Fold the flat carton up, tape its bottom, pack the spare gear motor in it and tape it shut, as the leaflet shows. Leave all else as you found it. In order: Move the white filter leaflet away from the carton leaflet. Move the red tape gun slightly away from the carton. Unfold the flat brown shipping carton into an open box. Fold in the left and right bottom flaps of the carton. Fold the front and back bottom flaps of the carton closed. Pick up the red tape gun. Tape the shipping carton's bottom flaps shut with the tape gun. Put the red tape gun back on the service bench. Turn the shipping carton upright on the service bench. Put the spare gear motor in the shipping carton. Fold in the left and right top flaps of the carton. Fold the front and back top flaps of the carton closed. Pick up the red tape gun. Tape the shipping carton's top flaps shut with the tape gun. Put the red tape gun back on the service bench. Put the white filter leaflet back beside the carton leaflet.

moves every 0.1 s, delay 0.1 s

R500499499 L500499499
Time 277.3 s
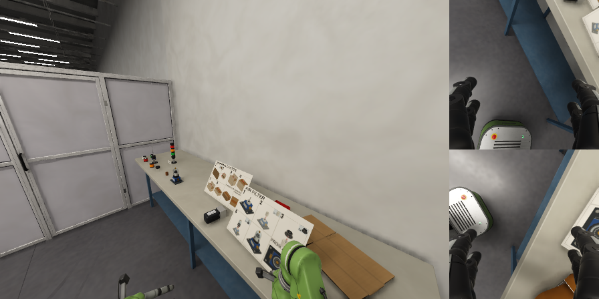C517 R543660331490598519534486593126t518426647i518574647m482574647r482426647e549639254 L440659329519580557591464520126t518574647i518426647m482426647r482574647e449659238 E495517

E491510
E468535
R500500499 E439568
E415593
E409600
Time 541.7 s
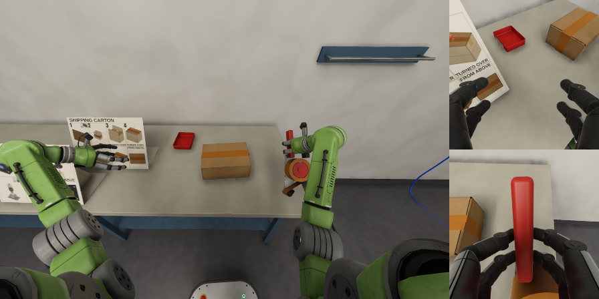C544 R580625379495577564600500507015t518485645i518515645m482515646r482484646e561615275 L389624363544568558580499440100t518558647i518442646m482442647r482558647e412608275 E497544

L560515504495484502500e547533486
L560516505495484502500
L560514505495484503500
L559514504495484502500
L559514503495484502500
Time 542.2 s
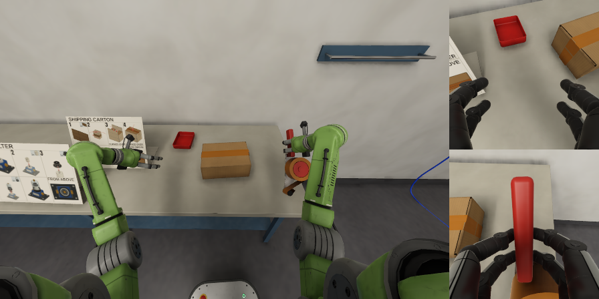C544 R580624379495577564600500507015t518485645i518515645m482515646r482484646e561614275 L416630366525575561593499464100t518558647i518442646m482442647r482558647e431619268 E497544

L558515501496486502500
L556516498497489502500
L554516494498492501500
L553515491498494500500
L553515490499495499500
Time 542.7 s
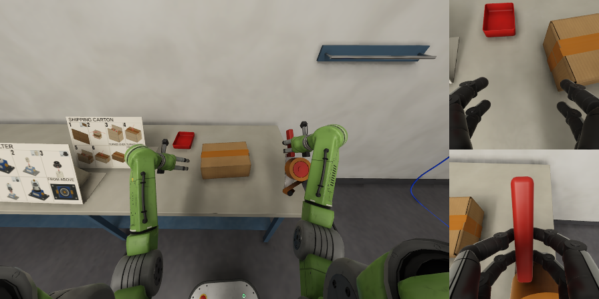C544 R580624379495577564600500507015t518485645i518515645m482515646r482484646e561614275 L445639365509579560599500485100t518558647i518442646m482442647r482558647e446625261 E497544

L552516490499495499500
L553516490499494500500
Ri500458473 L553516491499494500500
L553516491499495500500
L553515491499495499500
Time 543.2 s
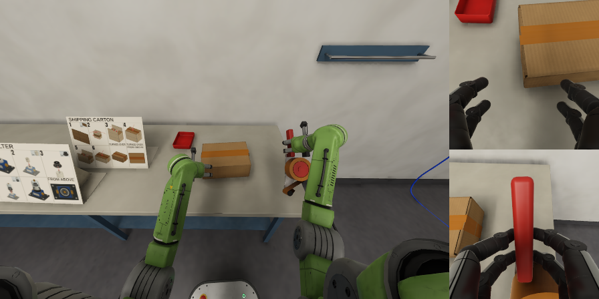C544 R580624379495577564600500507015t518485645i518515645m482515646r482484646e561614275 L472647361502581559600500495100t518558647i518442646m482442647r482558647e454627255 E497544

L552515490499495499500
L552516490499495499500
L549516492499495500500
L544516495499495500500
L531518503
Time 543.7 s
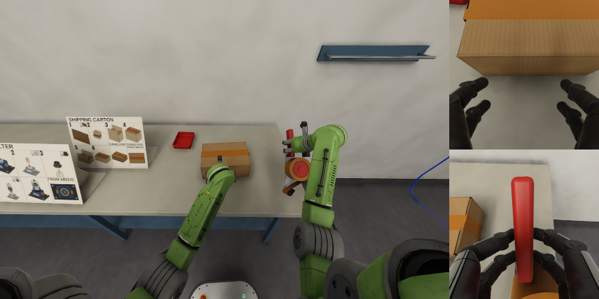C544 R580624379495577564600500507015t518485645i518515645m482515646r482484646e561614275 L498655357496582558600501505100t518558647i518442646m482442647r482558647e462627257 E497544

L517520512500498499500
L506518517
L499513519
L496507518
L496502518
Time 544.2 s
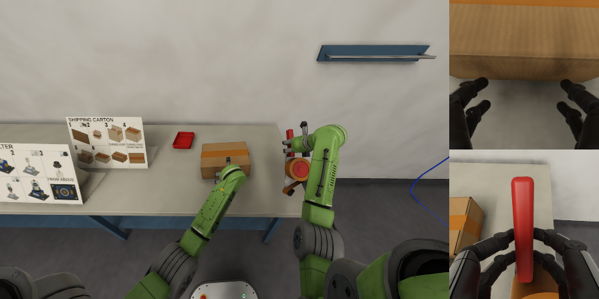C544 R580624379495577564600500507015t518485645i518515645m482515646r482484646e560614275 L505664364495582557600500508100t518558647i518442646m482442647r482558647e467627263 E497544

L497500519
L497499523
L497499526
L496499528
L496499527
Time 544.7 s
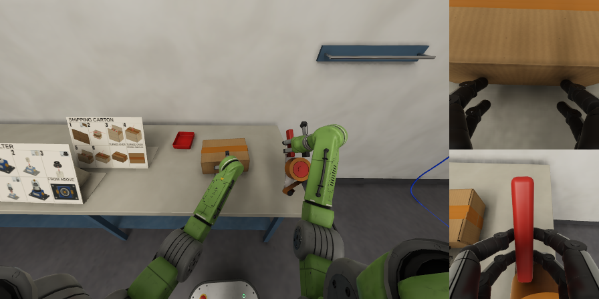C544 R580624379495577564600500507015t518485645i518515645m482515646r482484646e560614275 L504665376495582557600500508100t518558647i518442646m482442647r482558647e470624272 E497544

L496499526
L496499526i500500501
Rt501533480m500456469 L497498527t501500499
L497498527
L497498527
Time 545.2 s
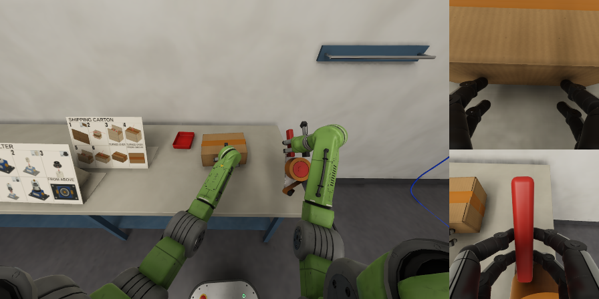C544 R580624379495577564600500507015t519485645i518516646m482515646r482484646e560614275 L503665390495582557600500508101t518558646i518441647m482442647r482558647e473619283 E497544

L497499523t501500500i500501500
L497499520
L498499513
L498498508
L499499499
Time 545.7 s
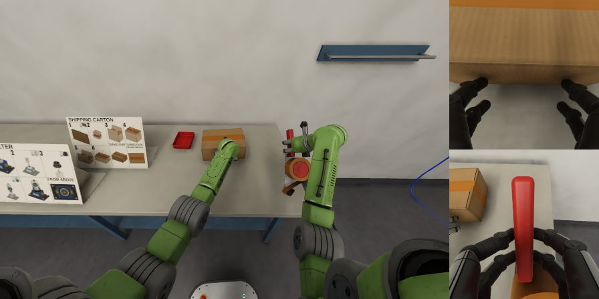C544 R580624379495577564600500507015t519485645i518516646m482515646r482484646e560614275 L502665401495582557600500508101t519558646i518442647m482442647r482558647e475613293 E497544

L499499491
L497498479
L492494472t499498501m500502500r500499500
R501498495498502500500 L479489472t499492501i500506500m500507500r500493500
R505500491496504501500 L465483477500499500500t499488500i500511500m500512500r500488500
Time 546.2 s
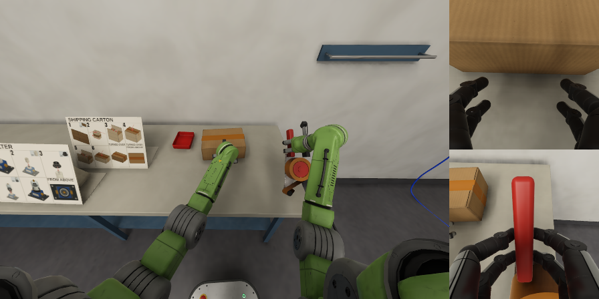C544 R580624378495577564600500507015t519485645i518516646m482515646r482484646e560614274 L500663393496582558600500508099t519557647i518442647m482443647r482557647e472617287 E497544

R510503486493508502500 L453479482i500511500m500512500r500488500
R515505481491512503500 L447477485500498500500t500494500i500511500m500512500r500488500
R519506478490515504500 L445476487t500497500i500511500m500512500r500488500
R521508476489516504500 L445475486500498501500t500496500i500511500m500512500r500488500
R521507476488516504500e505494502 L444474486t500494500i500512500m500512500r500488500
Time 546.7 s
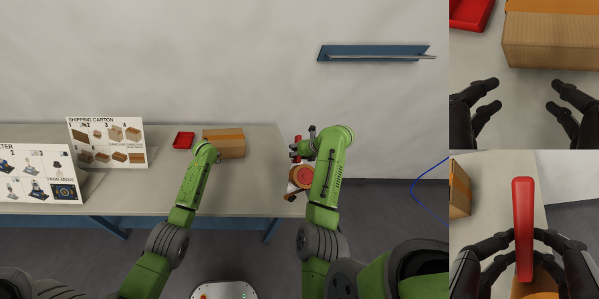C544 R587627370501584555599506488015t519485645i518516646m482515646r482484646e561612273 L476652385495581558600499510070t518545647i518459647m482461647r482539647e462621277 E497544

R521507476488516505500e506496504 L444475486500498500500t500492500i500511500m500505500r500495500
R521507477488516505500 L445475486500498500500t500488500i500505500m500505500r500495500
R520507478488516504500 L446476486t500492500m500501500r500499500
R513504484491511503500 L462483490t500493499i500512497m500514497r500486497
R505501492 L482492495499499500500t500499500i500502500m500501500r500499500
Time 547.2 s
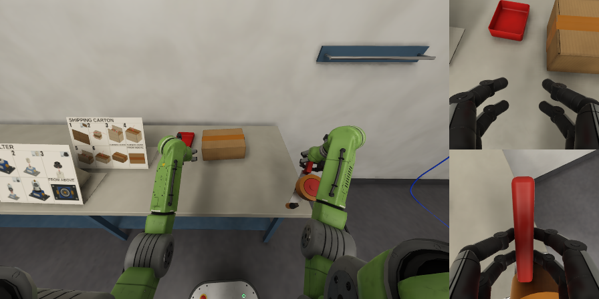C544 R599633359507593536591509459015t519485645i518516646m482515646r482484646e564610273 L449641379493581559599499512046t518532647i518470647m482470647r482530647e452620271 E497544

R500498497498501500500 Lt500496499i500505499m500504499r500496499
Lt500498500i500496501m500496501r500504501
R499498499
hold
Li500499500
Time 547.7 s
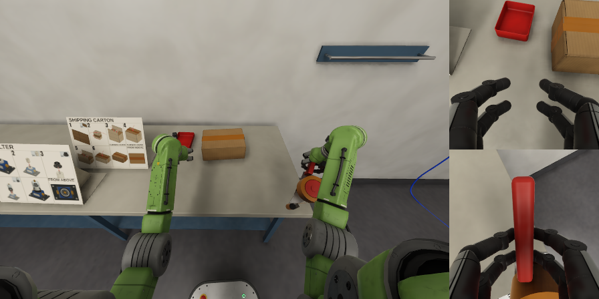C544 R599633358507593535590509457015t519485645i518516646m482515646r482484646e565609274 L447640378493581558599500513040t518528646i518472647m482473646r482527646e451619271 E497544

R498498498499500501500
R497498498i500458474m500456468 L497500499
L496500500
R498498499
hold
hold
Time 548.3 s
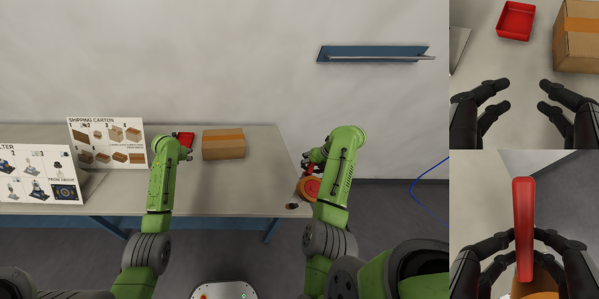C544 R599633358507594535590509457015t519485645i518516646m482515646r482485646e565609274 L446640379493581558599500513040t518528646i518472647m482473646r482528646e451619271 E497544

R508501489495506502500e504499502 L478490493501499500500
R517505480490513504500e508498506 L457481486
R521507476488516505500e510492505 L445478479501498500500e490497497
R521507476488516505500 L445481474500497500500
R521507476488516505500 L445486469500497500500
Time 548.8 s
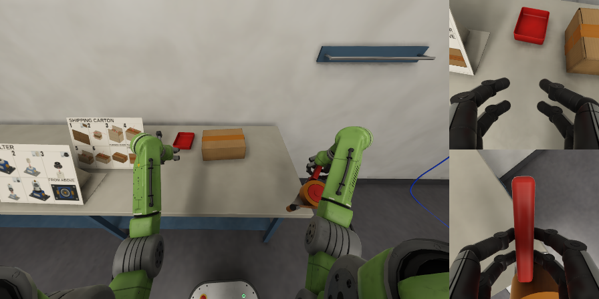C544 R607638349506598521579508439015t519485645i518516646m482515646r482485646e568607275 L427633372491581559599500515040t518528646i518472647m482473646r482528646e445619268 E497544

R522507477488516505500 L445489465500497500500
R522507477488516505500 L445490463500497501500
R520507478489514505500 L446489463500497501500
R515505483491511504500 L446489463500497500500
R510502489494508502500 L446490463500497500500
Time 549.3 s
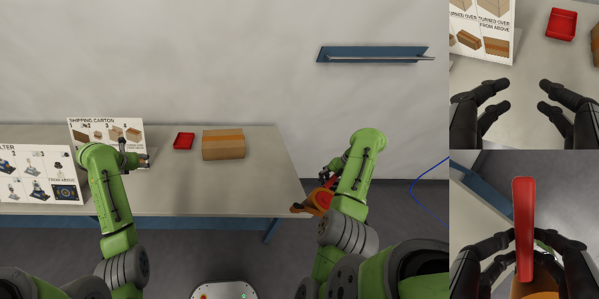C544 R616642339501600503562502421015t519485645i518516646m482515646r482485646e573602276 L402628356489580559598500519040t518528646i518472647m482473646r482528646e439619261 E497544

R504500494t499532481m501455467 L445490463500496500500e482498494
R500498497498501501500 L445490463e480499497
L447490464500497500500e479497497
R499497499 L451490466500497501500
L462493473499497501500
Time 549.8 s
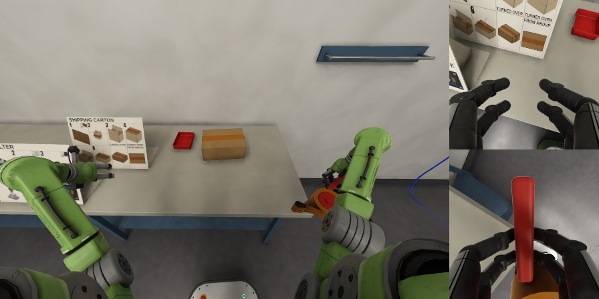C544 R618642337500600500558500418015t518485645i518516646m482516646r482485646e575599277 L375622337486580559597499524040t518528646i518472647m482473646r482528646e430616257 E497544

L475495482
L488497491
hold
hold
R499498499500500501500
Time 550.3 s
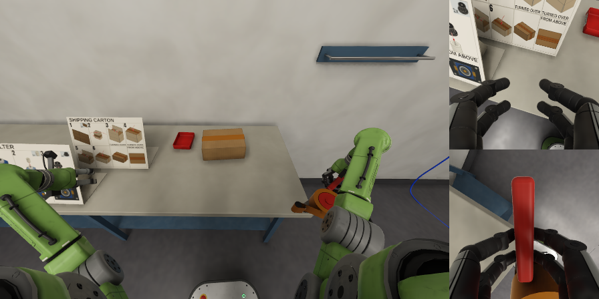C544 R618642337500600500558499418015t518485645i518516646m482516646r482485646e575599277 L366621331485580558597500526040t518528646i518472647m482473646r482528646e425614256 E497544

hold
R500498498
B500501500
B503506503
B509516509
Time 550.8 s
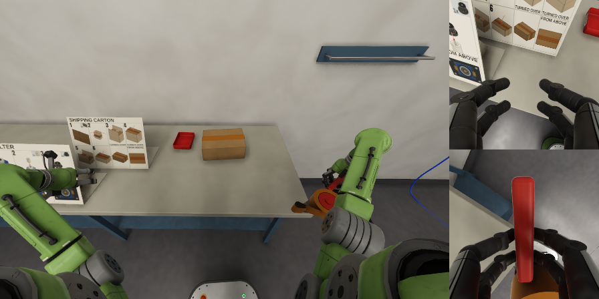C544 R618642338500600500558500418015t518485645i518516646m482516646r482485646e574599277 L366620331484580558597500526040t518528646i518472647m482473646r482528646e425614256 E497544

B515529515
B520540521
B525550525
B528556529
B529559530
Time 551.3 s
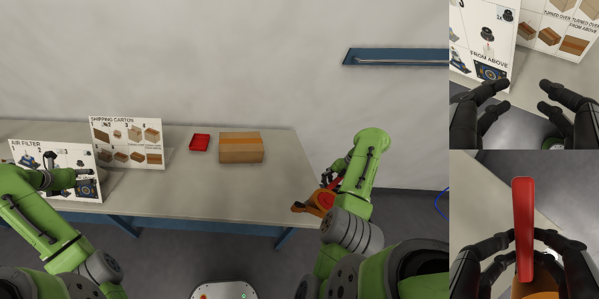C544 R617642338500600500558500419015t518485645i518516646m482516646r482485646e577599275 L365621332484580558597500526040t518528646i518472647m482473646r482528646e427614256 E497544

L501498498501500500500 B529559531
B528556529
B526551527
B522543523
R501499498 L502499498 B517533518
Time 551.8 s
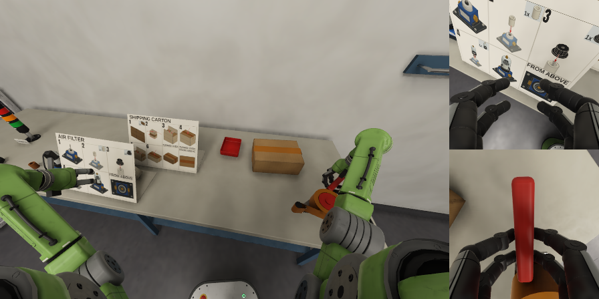C544 R619642337501600500558500418015t518485645i518516646m482516646r482485646e576599276 L366621331485580558597500526040t518528646i518472647m482473646r482528646e427614255 E497544

B511522511
B505510505
hold
hold
hold
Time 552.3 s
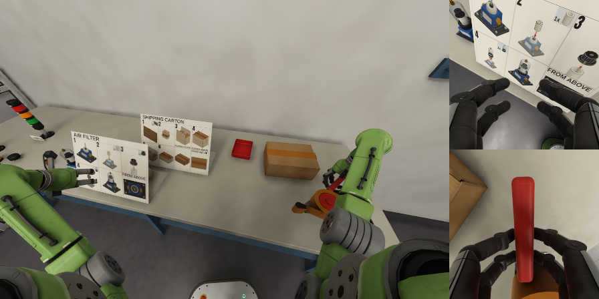C544 R619642337500600500558500418015t518485645i518516646m482516646r482485646e576600276 L367621331484580558597500526040t518528646i518472647m482473646r482528646e427614255 E497544

hold
hold
hold
Rm500455466
hold
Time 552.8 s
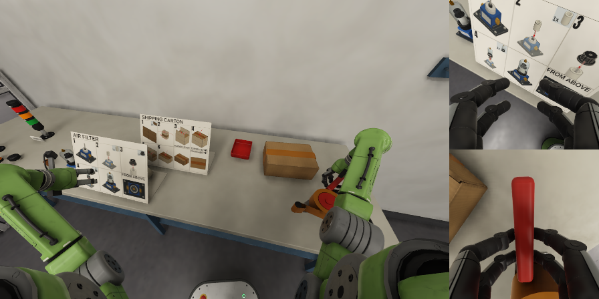C544 R618642337500600500558500418015t518485645i518516646m482516646r482485646e575599276 L366621331485580558597500526040t518528646i518472647m482473646r482528646e426614256 E497544

hold
hold
hold
hold
hold
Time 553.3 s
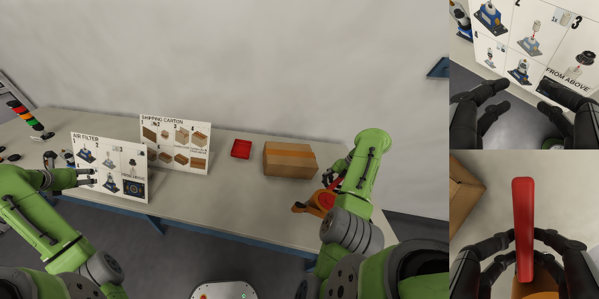C544 R618642337500600500558500418015t518485645i518516646m482516646r482485646e575600277 L366621331484580558597500526040t518528646i518472647m482473646r482528646e426614256 E497544

hold
hold
R506500496499502501500
R513503492499505501500
R525507487499510501500
R534511483499513501500
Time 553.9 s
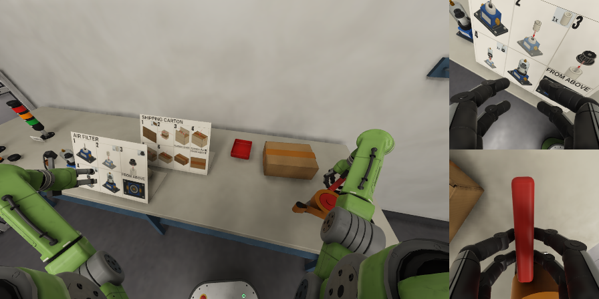C544 R622643336500600500554500416015t518485645i518516646m482516646r482485646e577600276 L366621331484580558597500526040t518528646i518472647m482473646r482528646e426614256 E497544

R541513480499515500500
R544514478499516500500
R544515478500517500500
R542516479500516500500
R534519482499513500500
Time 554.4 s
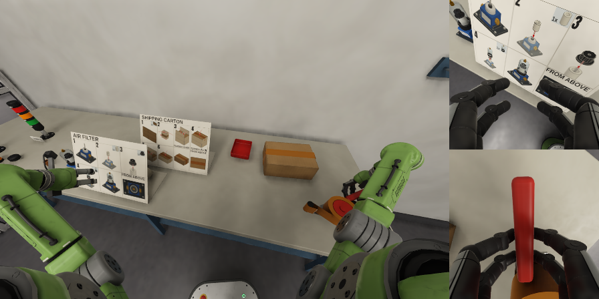C544 R641650327500600500531500405015t518485645i518516646m482516646r482485646e586601275 L366621331484580558597500526040t518528646i518472647m482473646r482528646e426614256 E497544

R524521487499510500500
R512525492500506500500
R504527496t501532482m500454465
R499524498
R498519499
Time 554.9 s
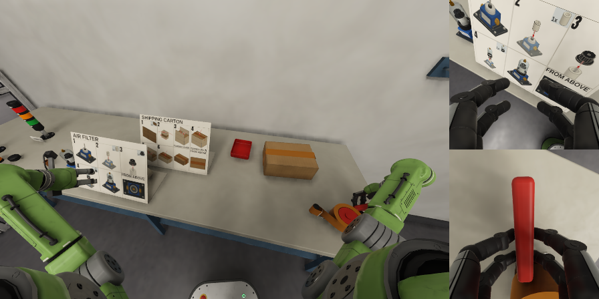C544 R652663322500600500517500401015t518485645i518516646m482516646r482485646e591606274 L366621331484580558597500526040t518528646i518472647m482473646r482528646e425614256 E497544

R498514499
R499510499
R499506499
R499503499
hold
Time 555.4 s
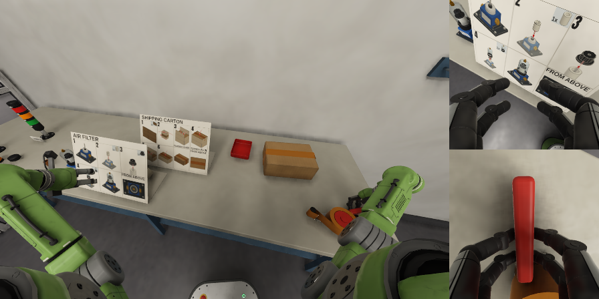C544 R652671322500600500517500401015t519485645i518516646m482515646r482485646e591610274 L366621331484580558597500526040t518528646i518472647m482473646r482528646e425614256 E497544

hold
R499499499
hold
R499500499501500499500t500525488i500466482m500463477r500536478
Rt500509497i500487496m500486495r500514495
Rt500499500i500500501m500500501r500500501
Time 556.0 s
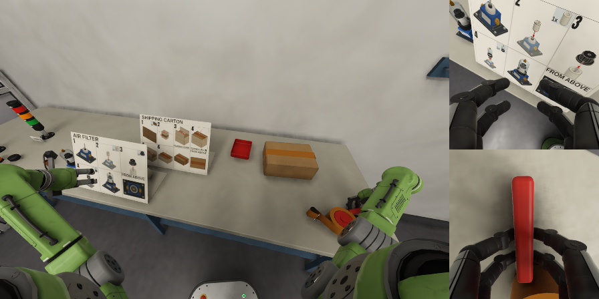C544 R652672322500600500517500401015t519484646i518516646m482516646r482484646e591610274 L366621331484580558597500526040t518528646i518472647m482473646r482528646e426614256 E497544

Ri500501500m500501500r500499500
Rt500499499i500502499m500501499r500499499
Rt500499499i500502499m500502499r500499499
Rt500495500i500506500m500507500r500495500
Rt500487500i500512500m500513500r500487500
Rt500487501i500513500m500514500r500486500
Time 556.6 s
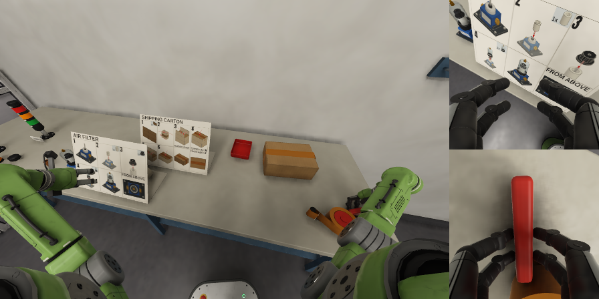C544 R652672322500600500517500401024t519480646i518520646m482520646r482480646e591610274 L366621332484580558597500526040t518528646i518472647m482473646r482528646e426614256 E497544

Rm500509500r500490500
Rr500496500
hold
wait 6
R500498499
R500494499
